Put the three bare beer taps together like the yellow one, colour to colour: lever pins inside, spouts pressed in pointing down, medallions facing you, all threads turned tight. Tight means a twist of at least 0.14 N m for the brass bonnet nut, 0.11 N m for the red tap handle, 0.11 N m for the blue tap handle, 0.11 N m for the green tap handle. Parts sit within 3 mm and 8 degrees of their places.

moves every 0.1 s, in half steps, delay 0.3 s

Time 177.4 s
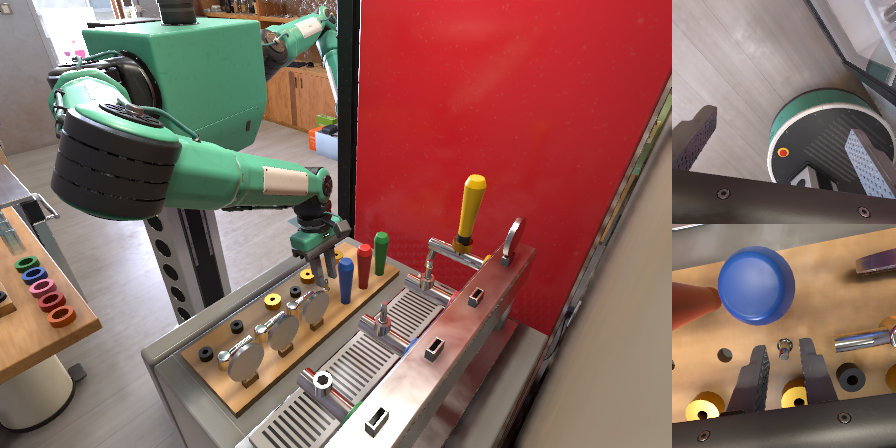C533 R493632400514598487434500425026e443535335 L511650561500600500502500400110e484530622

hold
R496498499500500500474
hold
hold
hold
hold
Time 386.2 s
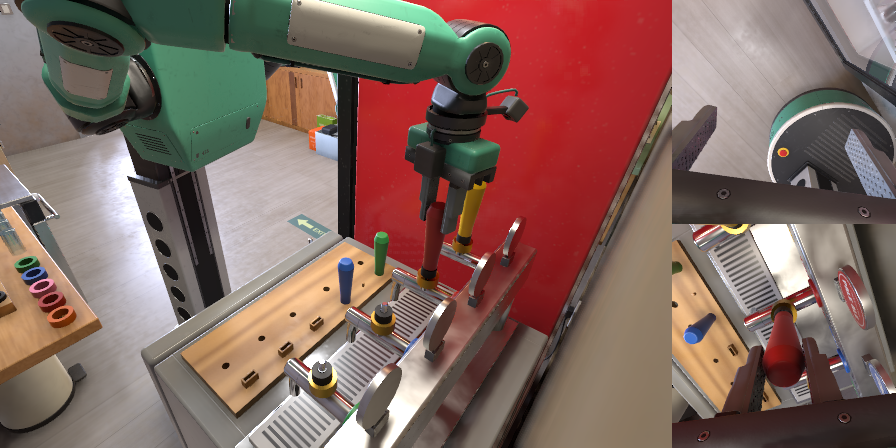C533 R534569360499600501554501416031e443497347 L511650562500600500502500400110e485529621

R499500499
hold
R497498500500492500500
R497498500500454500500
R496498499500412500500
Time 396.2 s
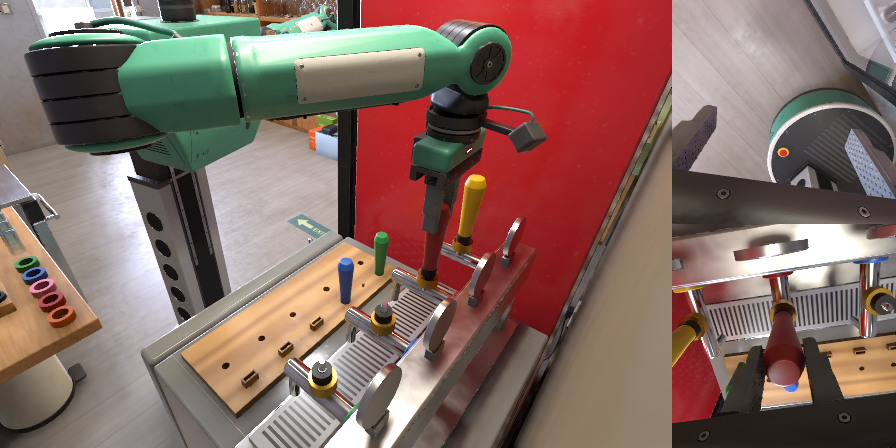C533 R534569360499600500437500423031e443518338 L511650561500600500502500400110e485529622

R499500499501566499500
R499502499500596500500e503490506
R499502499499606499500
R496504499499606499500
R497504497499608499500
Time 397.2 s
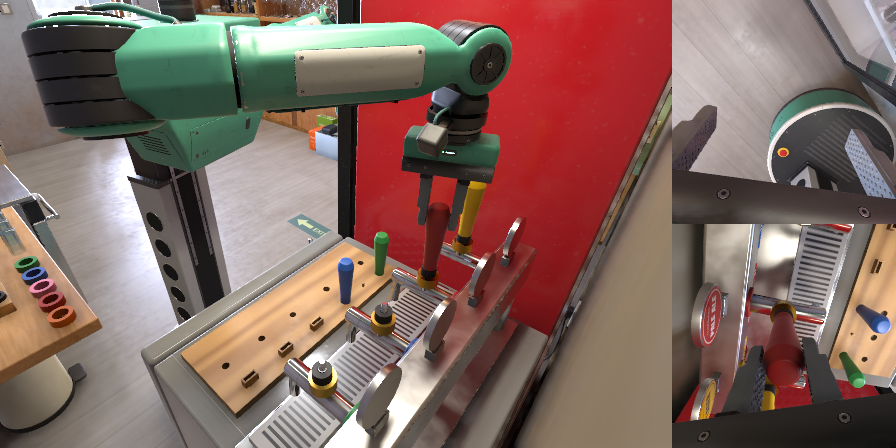C533 R534569360499600501410499543031e443516339 L511650562500600500502500400110e485529622

R497504497497606500500e503484508
R496504499497606500500
R496504499497608500500
R497504497497606500500
R497504497497606500500
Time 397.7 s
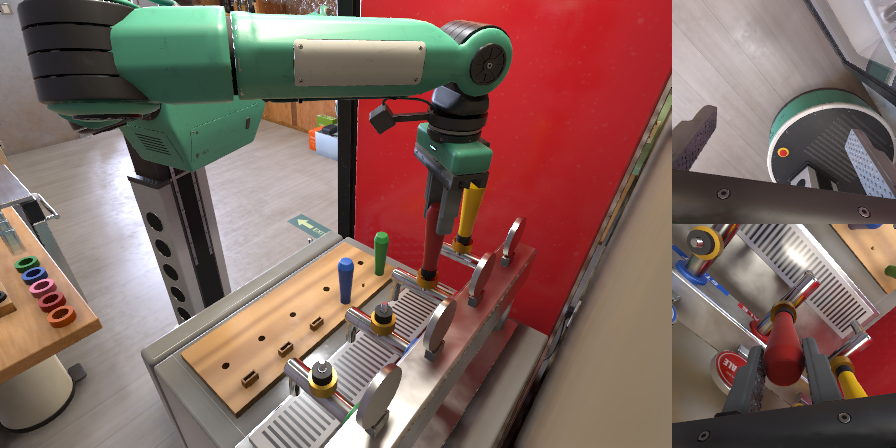C533 R534569360499600501487499599031e443511340 L511650561500600500502500400110e485529621

R496504499497608500500e505484510
R494504497497608500500
R494504497499606501500
R494504497499606501500
R494504497497606503500e508480515
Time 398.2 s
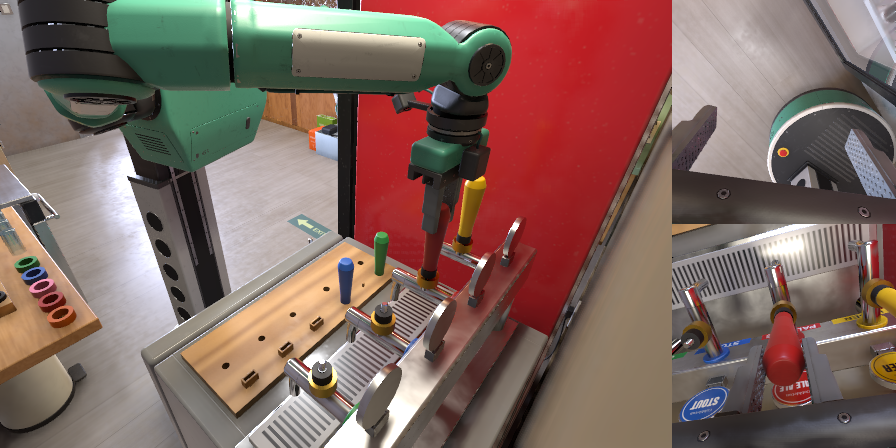C533 R534569361499600501577500564031e443508341 L511650561500600500502500400110e485529621

R496504499497608503500
R496504499499608501500
R496504499499606501500
R494504497500592503500
R496504499501568501500
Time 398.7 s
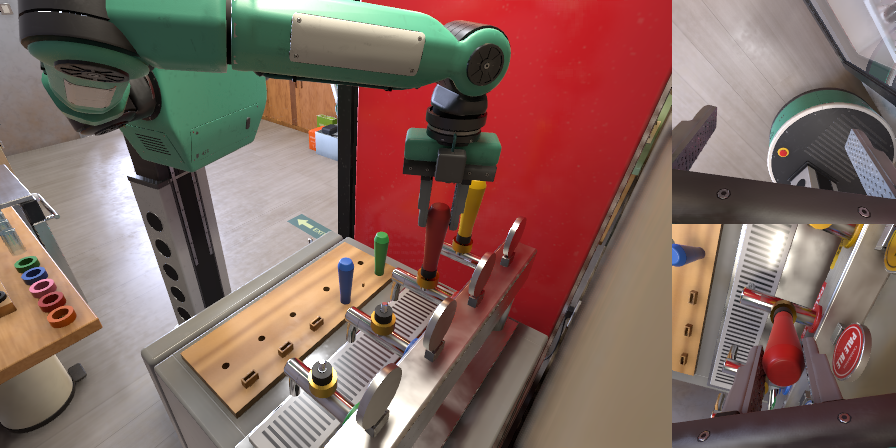C533 R534569360500600501595501469031e443502344 L511650562500600500502500400110e485529622

R496504499500544500500
R499502499500526500500
R497502497500516500500
hold
hold
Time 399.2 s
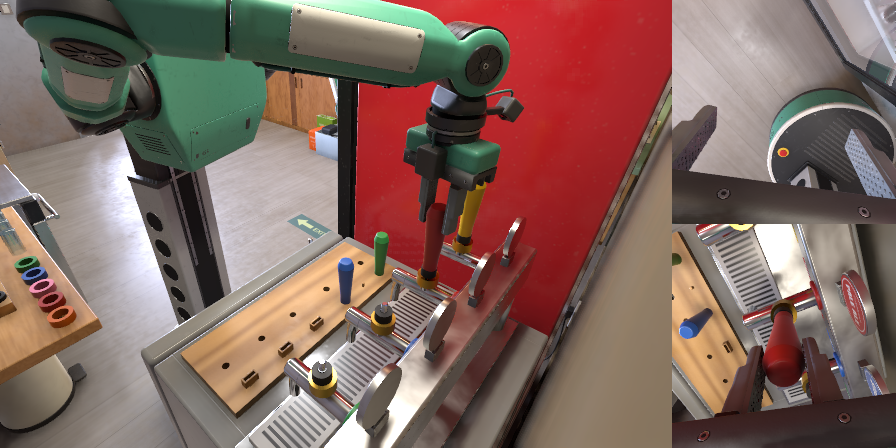C533 R534569360499600501559501419031e443499346 L511650561500600500502500400110e485529621

R496502499500486500500e506500503
R496502499501472501512
R496502499501476501500
R496502499500490500500
hold
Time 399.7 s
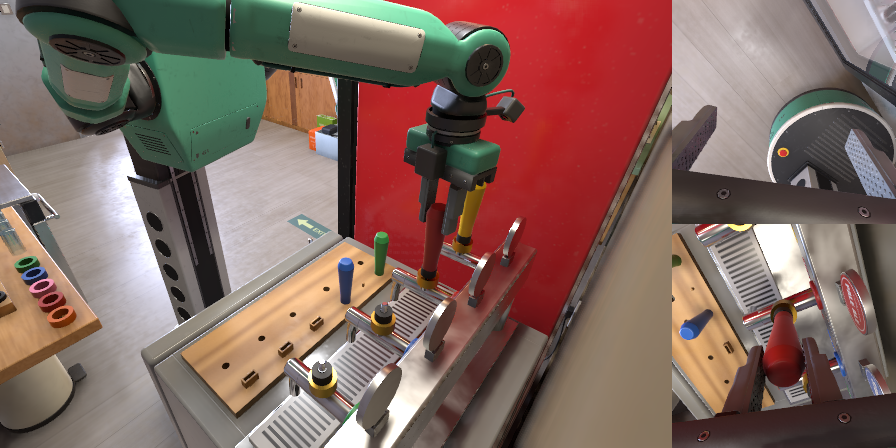C533 R534569360499600501562501421031e443499346 L511650561500600500502500400110e485529621

R497494500
R497480500
R497464500500498500500
R496454499500492500500
R494450500500482500500
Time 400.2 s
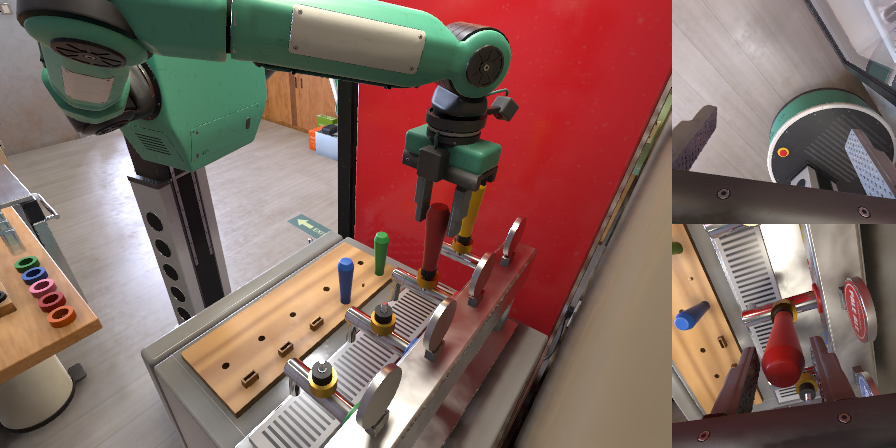C533 R534569360499600501567502426043e443499346 L511650561500600500502500400110e485529621

R490452507500450500500
R482460514500418500500
R471480522501404501500
R463502531501400501500
R460518534501398501500
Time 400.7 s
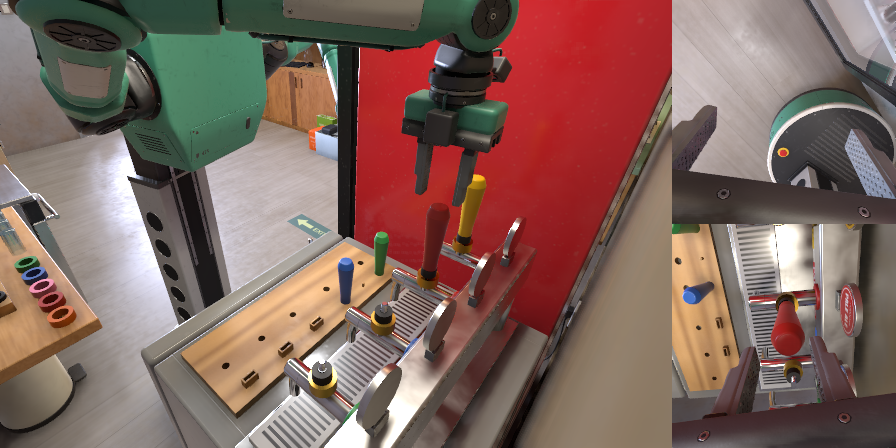C533 R533557362499600501585501447043e442496346 L511650561500600500502500400110e485529621

R460524534503398500500e485516481
R463528534503400500500
R465530533501400499500
R466534531500398500500
R466536528500398500500
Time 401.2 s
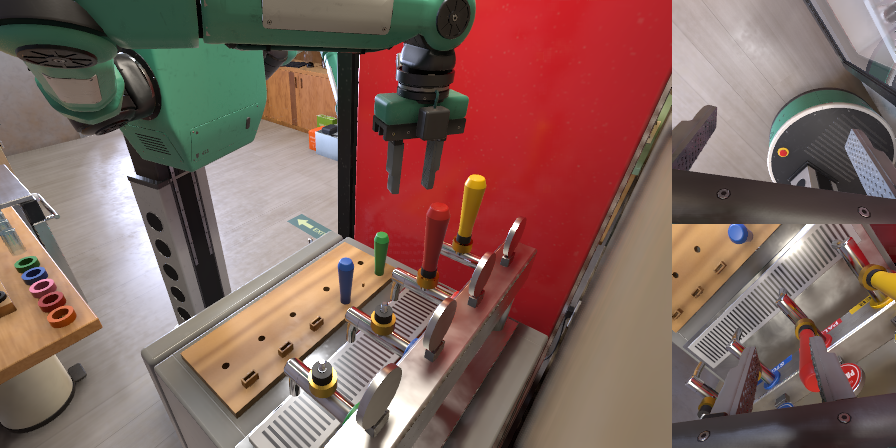C533 R524560370498600501592501538043e436499341 L511650561500600500502500400110e485529621

R469536528503400500500
R469538528503400500500e495526487
R467540527500398500500
R469538525500398500500
R473540524501398501500
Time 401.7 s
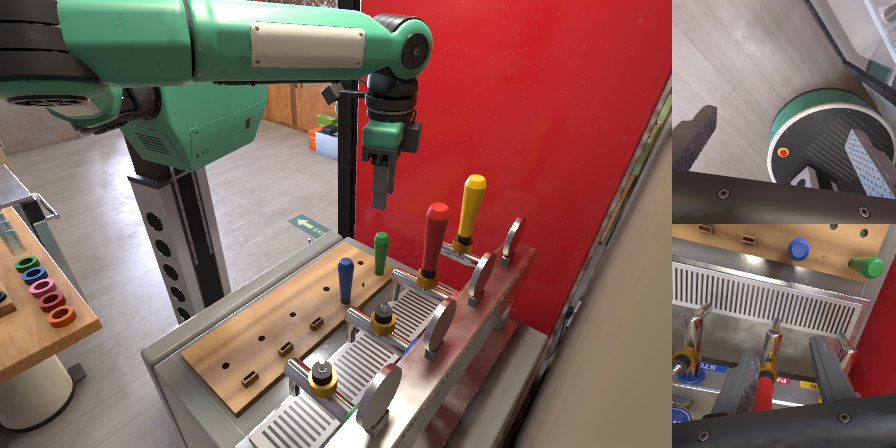C533 R515570378499600501523500597043e433506336 L511650561500600500502500400110e485529621

R474544522501398501500
R474546522503398500500e501528493
R475546521501400499500
R475546518500400500500
R478548518500398500500
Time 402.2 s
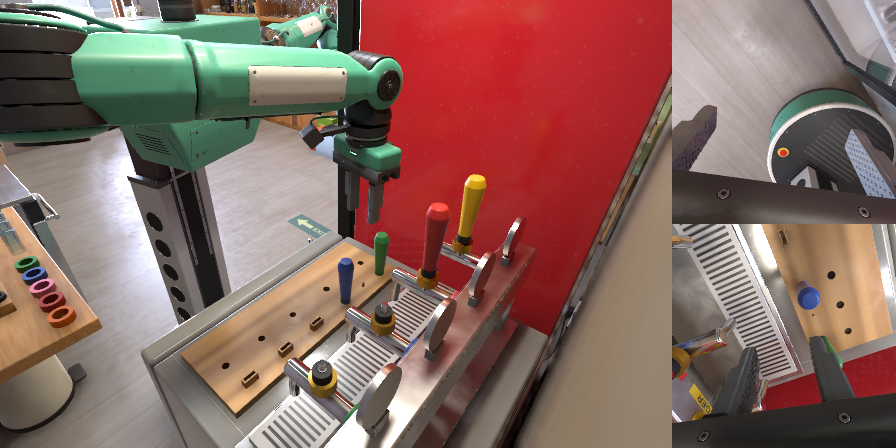C533 R508581385499600500433499574043e433515333 L511650561500600500502500400110e485529621

R482550514503398500500
R485552511501398501500e506530497
R488552508500400500500e508528500
R492552506500402500500e508528500
R493550502501420499500e506528500
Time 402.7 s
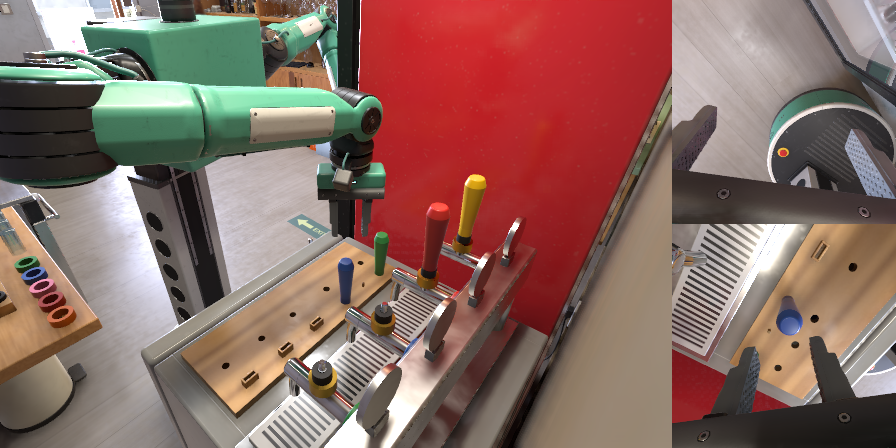C533 R503595390499600501401499488043e433523331 L511650561500600500502500400110e485529622

R496544499501444499500
R496524499500472500500
hold
hold
R499498499500500500500
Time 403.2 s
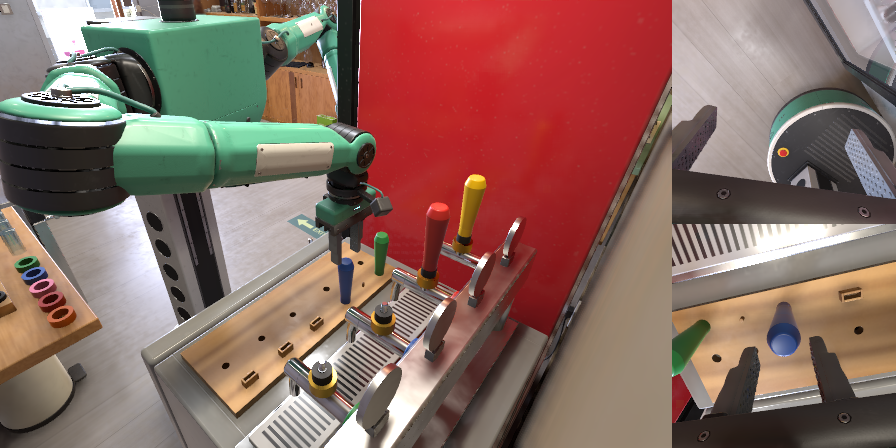C533 R502608391499600501433500426043e434531331 L511650561500600500502500400110e485529621

hold
R497508500
R497526500
R496540499
R496546499
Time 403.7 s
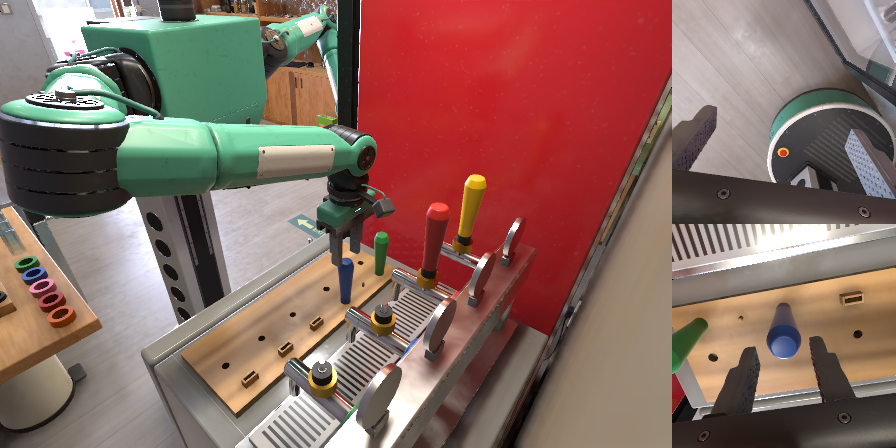C533 R502608391499600501434500425043e435531331 L511650561500600500502500400110e485529621

R499536499
hold
hold
R497498500501500499460
R496498499501500499460
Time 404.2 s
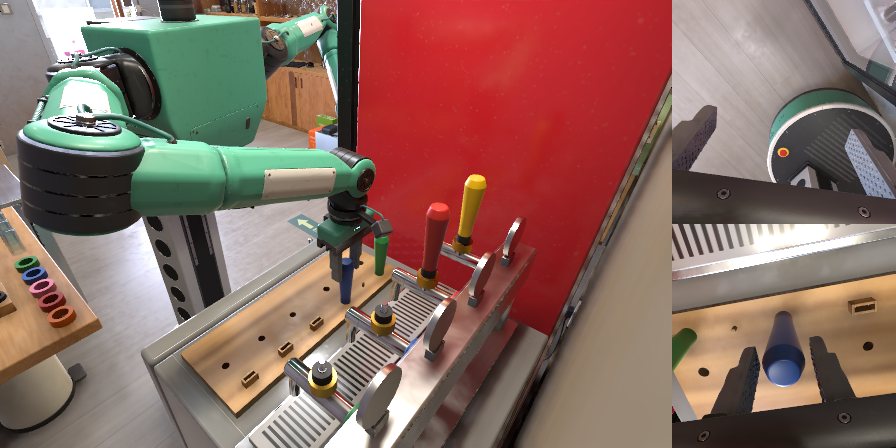C533 R502618391499600501434500425043e436536331 L511650561500600500502500400110e485529621

R496498499500500500467
hold
hold
hold
R499480499
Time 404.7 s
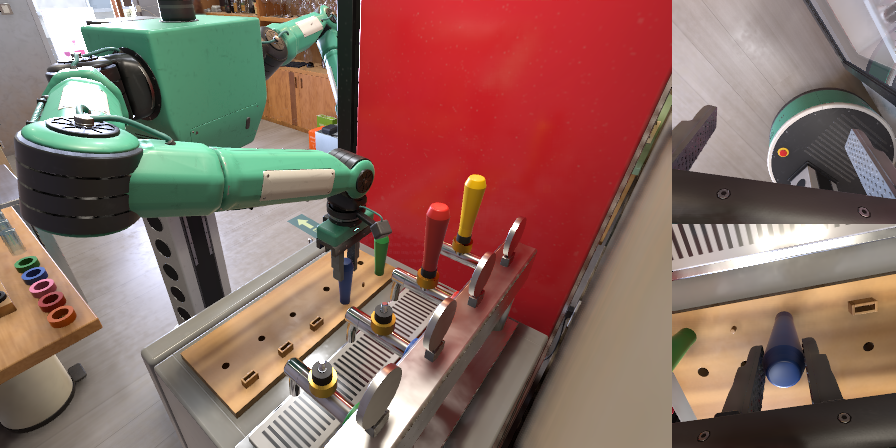C533 R502618391499600501434500425031e436537331 L511650561500600500502500400110e485529621

R499458499
R500438492500496500500
R501426484500492500500e487462496
R507416463500488500500e476456491
R509412443500486500500
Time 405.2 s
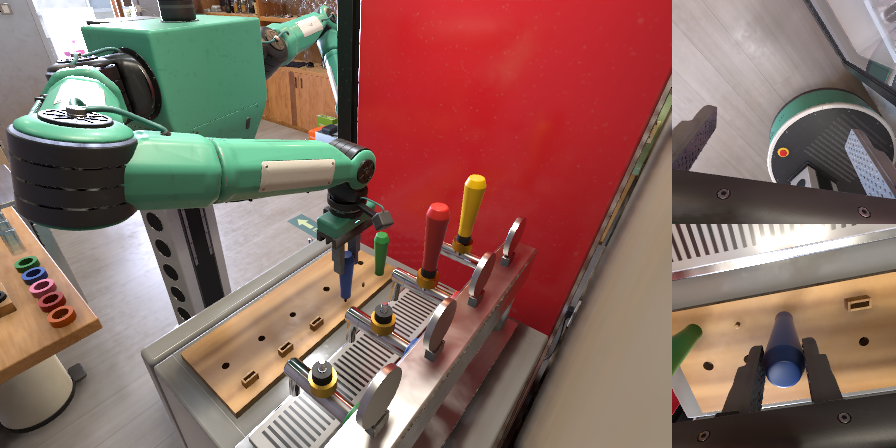C533 R502613391499600501434500425031e435534331 L511650561500600500502500400110e485529621

R513414430500486500500
R514418423500486500500
R515420419500488500500
R516422417499488499500
R516426417499486499500
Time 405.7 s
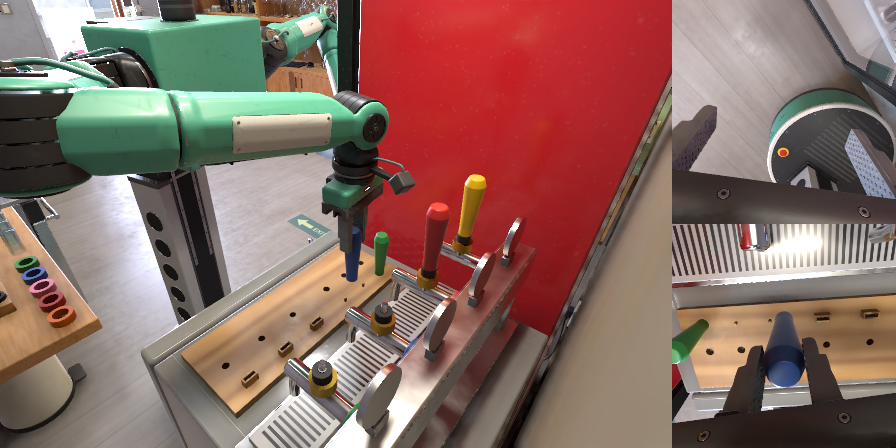C533 R505590378499600501444501417031e428525328 L511650561500600500502500400110e485529621

R516430414500486500500e489478500
R516432412500486500500e494476503
R516436412499486499500
R515452419497488500500
R511472432499492501500
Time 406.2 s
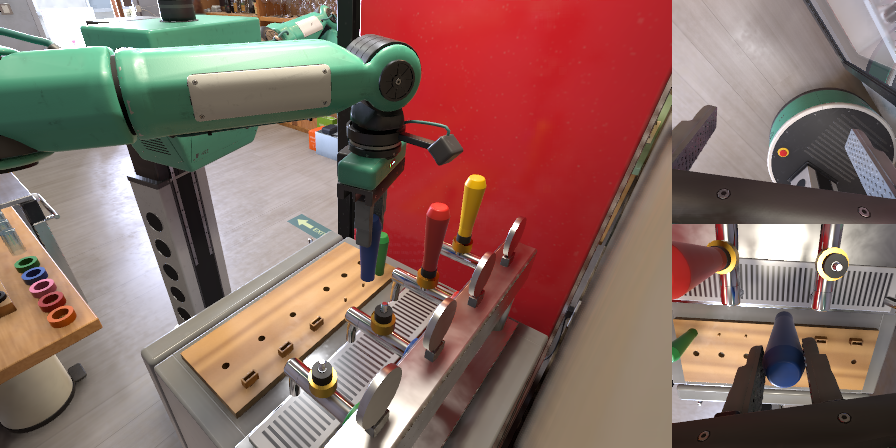C533 R510570355499600502455501411031e421519327 L511650561500600500502500400110e485529621

R507498457500494500500
R502520483499496499500
R498520496
hold
hold
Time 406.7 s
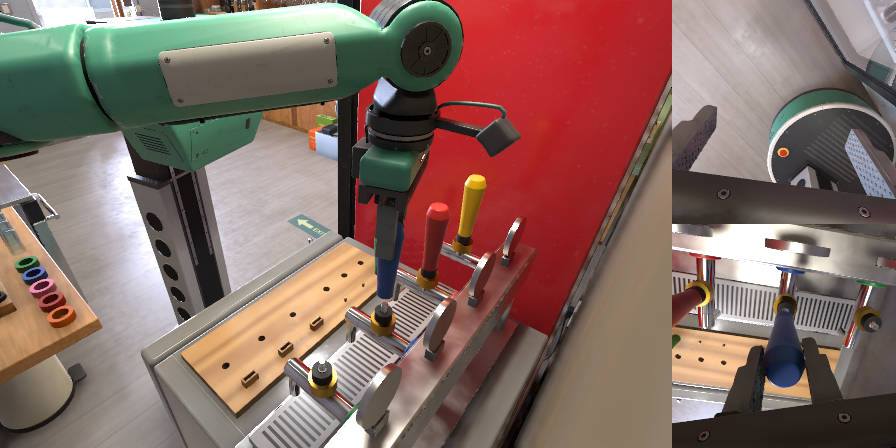C533 R514563338499600502463501407031e422516327 L511650561500600500502500400110e485529621

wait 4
R496498502
hold
hold
hold
R499504499
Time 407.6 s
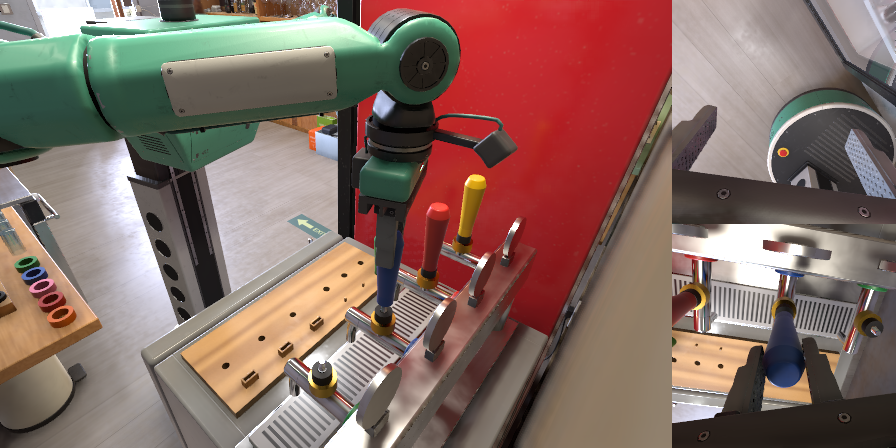C533 R514565338500600501463501407031e422518327 L511650561500600500502500400110e485529621

R499512499
R497516500501498501500
R497514500
R497508500500500500500
hold
hold
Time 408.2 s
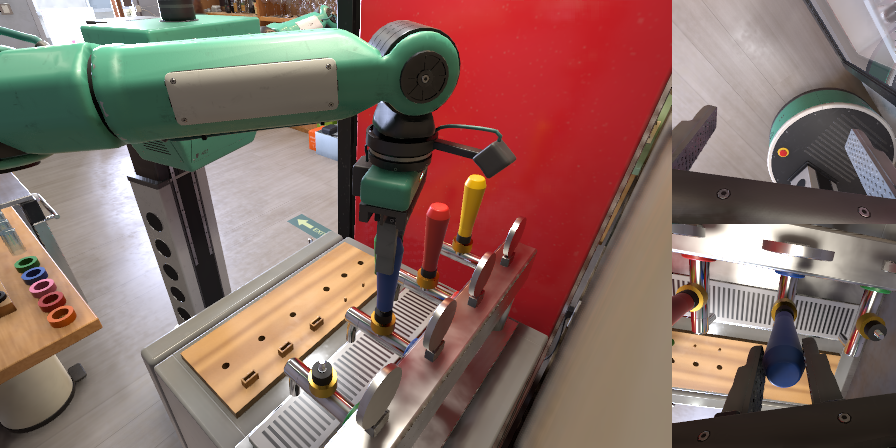C533 R514568338499600502464501407031e422519327 L511650561500600500502500400110e485529621

hold
R496502499500546500500
R496502499500592500500e500490503
R496502499500610500500
R497502500499612501500
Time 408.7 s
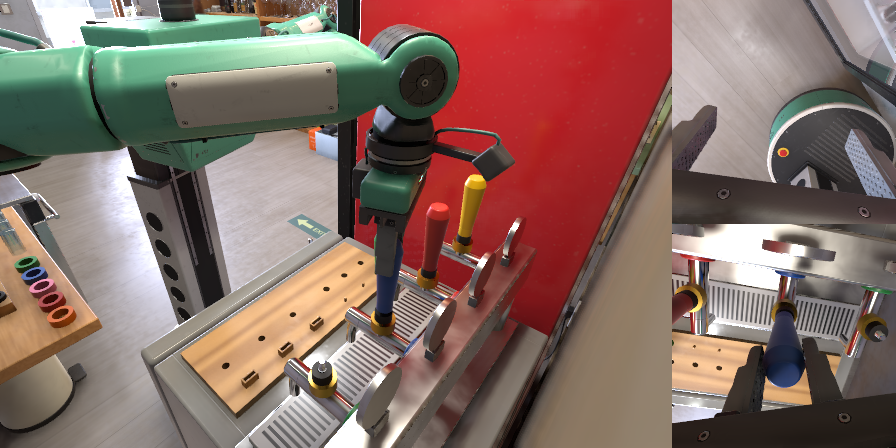C533 R514568338499600501460501408031e422519327 L511650561500600500502500400110e485529621

R499502499499614501500
R497504497500614500500e502486504
R496504499500612500500
R496504499499612501500
R496504499499612501500
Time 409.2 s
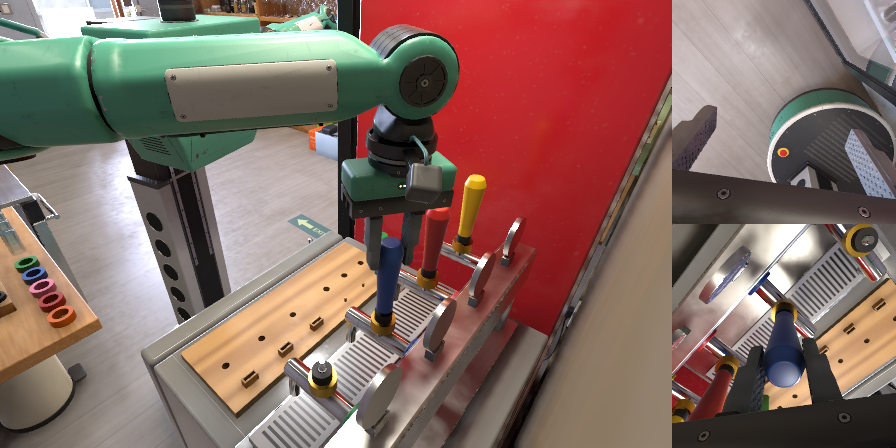C533 R514568338499600501401500487031e422517327 L511650561500600500502500400110e485529621

R496504499499612501500
R496504499499612501500e503486506
R496504499499614501500
R496504499499614501500
R496502499500612500500
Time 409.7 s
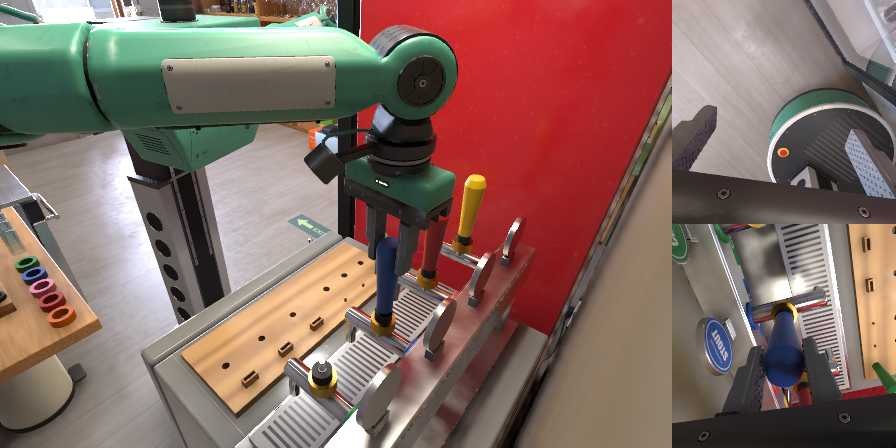C533 R514568338500600501438499579031e421514328 L511650561500600500502500400110e485529621

R496502499500612500500e503484506
R496502499499614501500
R497502500499614501500
R496502499499612501500
R496502499500612500500e505484507
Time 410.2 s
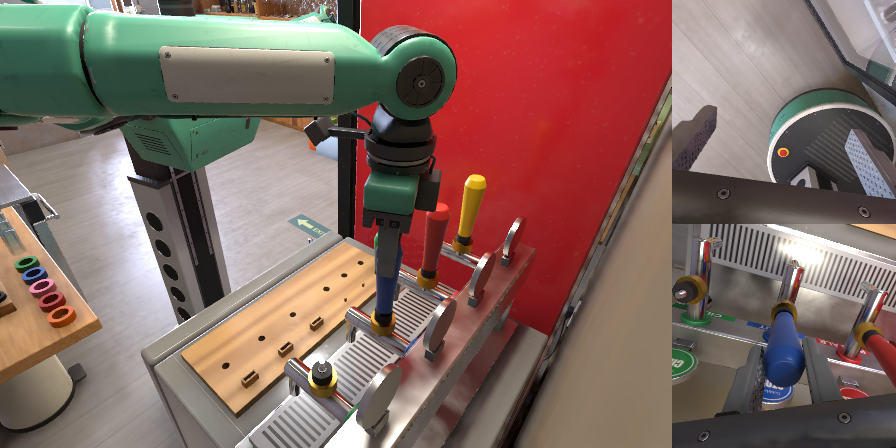C533 R514568338500600501538499593031e421510329 L511650561500600500502500400110e485529621

R496502499499610501500
R496502499499612501500
R496502499499612501500e507484510
R496502499499612501500
R496502499499610501500
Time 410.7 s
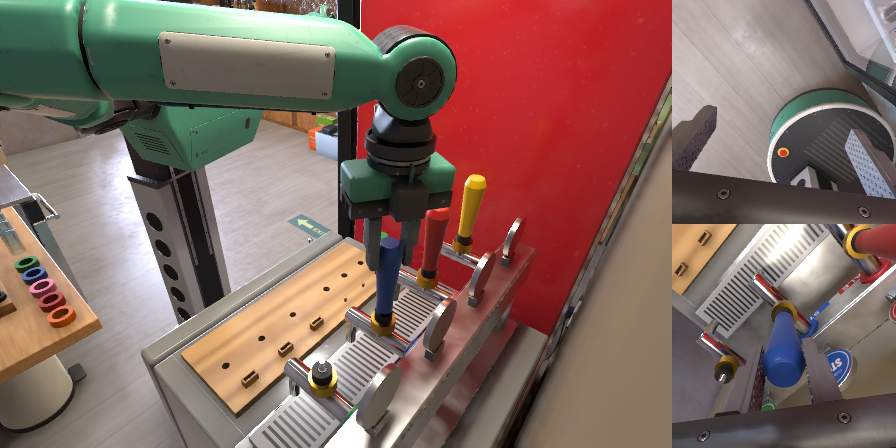C533 R514568338499600501599500514031e421506331 L511650561500600500502500400110e485529621

R496502499499612501500e509482511
R496502499500604500500
R496502499500564500500
R497502497500524500500
hold
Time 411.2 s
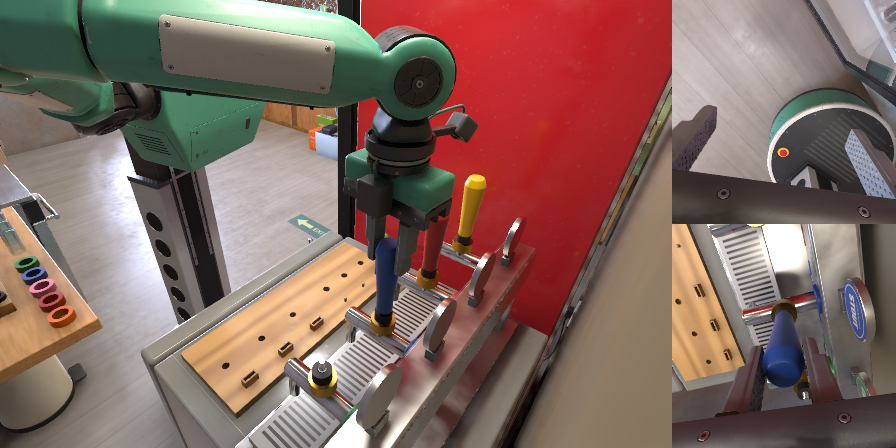C533 R514568338499600501562501421031e422501333 L511650561500600500502500400110e485529621

hold
R497502500500498500512
hold
hold
hold
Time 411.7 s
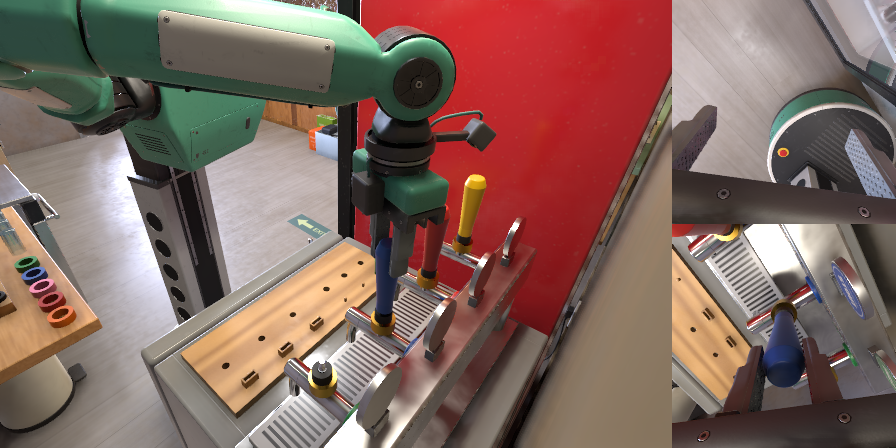C533 R514568338500600502545502411032e422500333 L511650561500600500502500400110e485529621

R497496500500492500500
R497498500500454500500
R497498500500412500500
R496500499500392500500e503516494
R497498497500388500500
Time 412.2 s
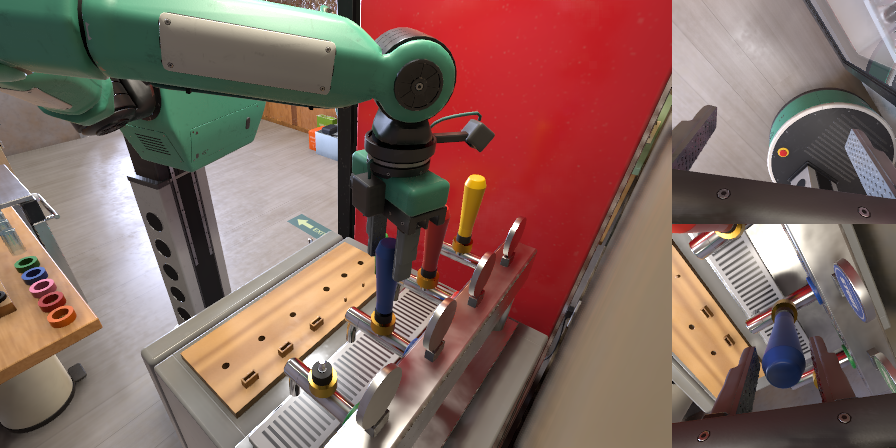C533 R514569338499600502552502414043e422500333 L511650561500600500502500400110e485529621

R497498500500390500500
R497498500503390500500
R497498500503388500500e504514496
R497500500500388500500
R497498500499388499500
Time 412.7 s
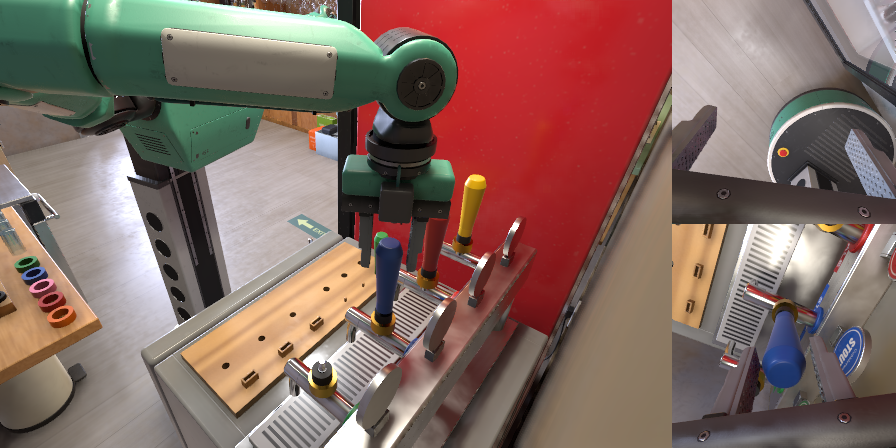C533 R514569338499600501600501497043e422505331 L511650561500600500502500400110e485529622

R497498500501390499500
R497498500503390500500
R496498499500388500500e504512498
R497498500500388500500
R497496500501388499500
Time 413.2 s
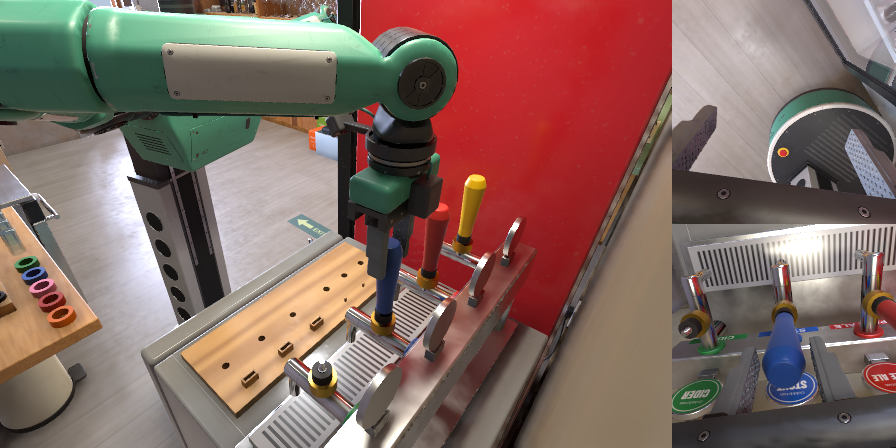C533 R514568338499600501553500585043e421509329 L511650561500600500502500400110e485529621

R497498500501390499500
R497500500500390500500e504508498
R497498500500388500500
R497496500503388500500
R497498500503388500500
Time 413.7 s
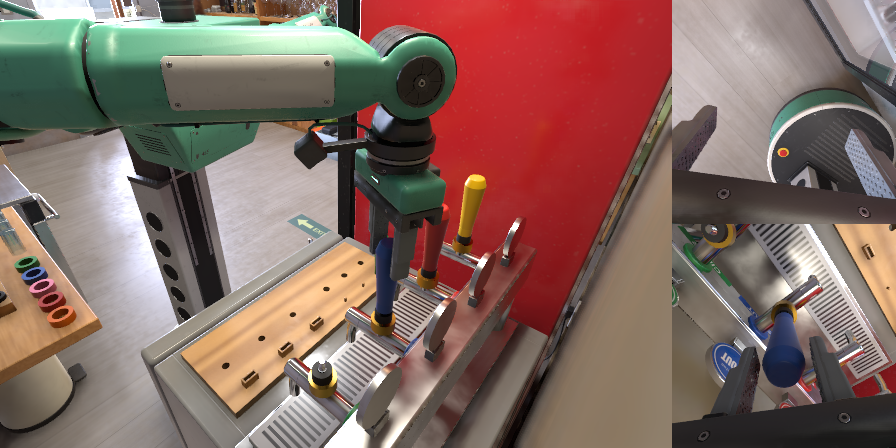C533 R514568338499600501453499588043e421513328 L511650561500600500502500400110e485529622

R497500500500390500500e506508500
R497498500500390500500
R497498500500388500500
R499500499501388499500
R497500500503396500500e503508500
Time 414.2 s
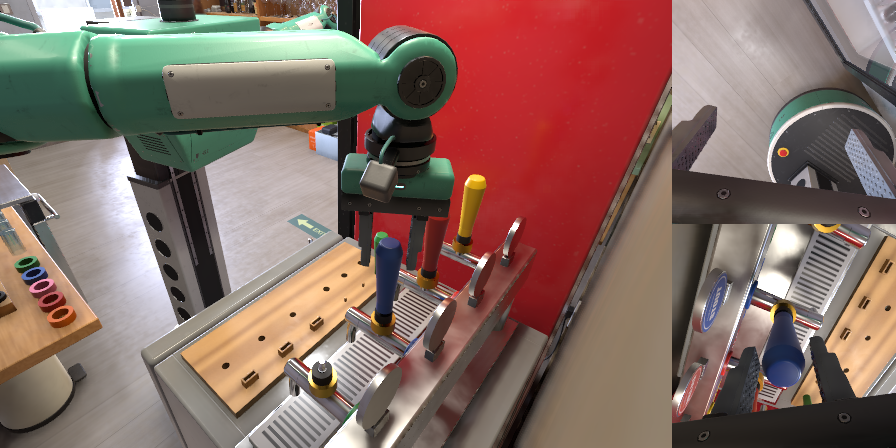C533 R514568338499600501400499504043e421516328 L511650561500600500502500400110e485529621

R496498499500436500500
R497498500500478500500
R497498500500496500500
R497498500500500500460
R497498500500500500460
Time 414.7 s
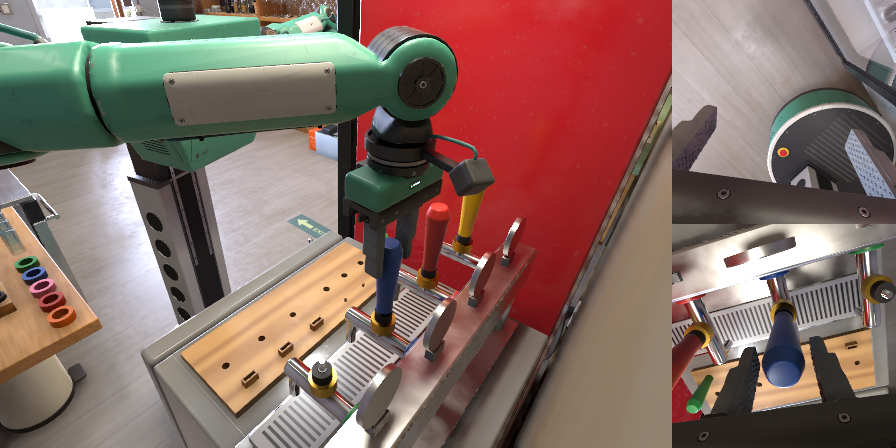C533 R514568338499600501429500430043e421518327 L511650561500600500502500400110e485529621

R497498500500500500467
hold
R497498500500508500500
R497498500500546500500
R497500500499588499500
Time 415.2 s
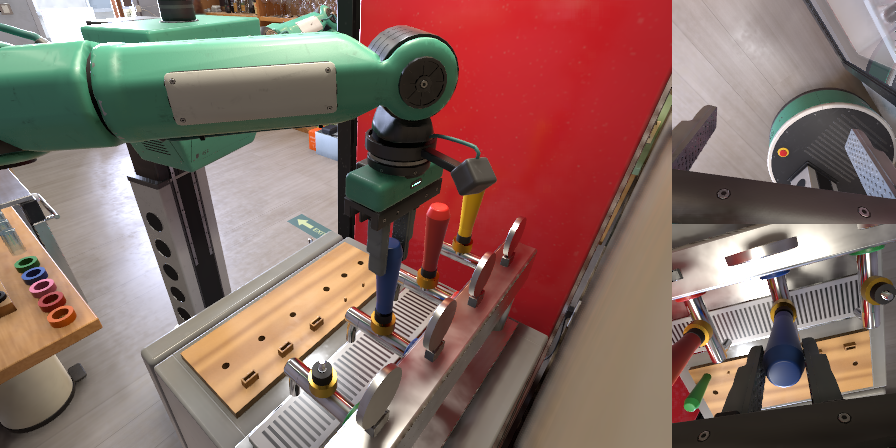C533 R514568338499600501429500429031e422518327 L511650561500600500502500400110e485529621

R497500500499608499500e503490503
R497502500500612500500
R497502500500612500500
R496504499499610501500e504492504
R496504499499610501500
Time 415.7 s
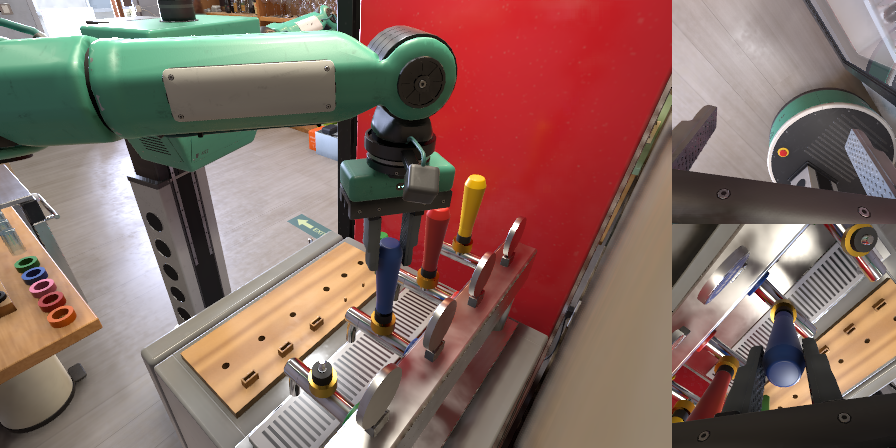C533 R514568338500600501401500487031e421517327 L511650561500600500502500400110e485529621

R496504499499612501500
R496504499499612501500e503488506
R496504499499612501500
R496504499499612501500
R496504499500610500500e503486506
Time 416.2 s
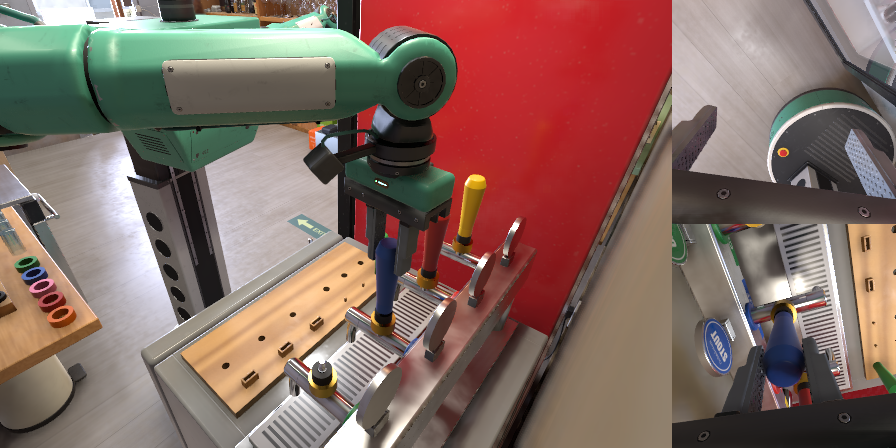C533 R514568338500600501439499579031e421514328 L511650561500600500502500400110e485529621

R496504499499610501500
R496504499499612501500
R496504499499612501500
R496504499499612501500e505484507
R496504499499612501500
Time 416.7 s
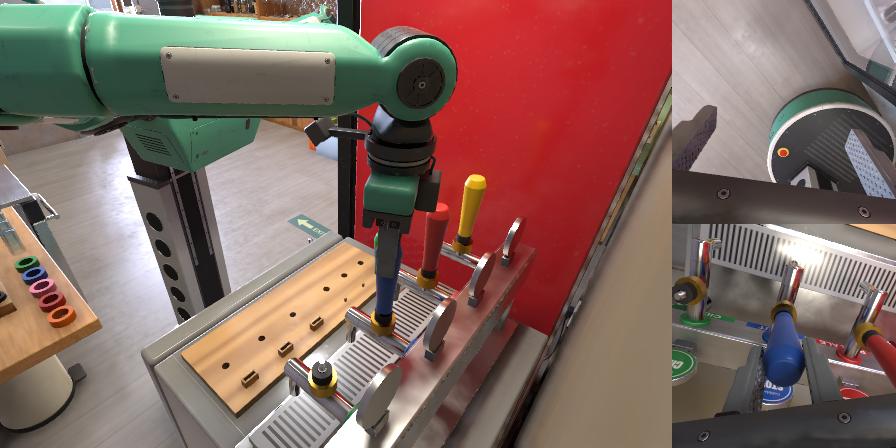C533 R514568338499600501538499593031e421510329 L511650561500600500502500400110e485529622

R496504499499612501500
R496504499497610503500
R496504499497610503500e507482510
R496502499500612503500
R496502499500612503500
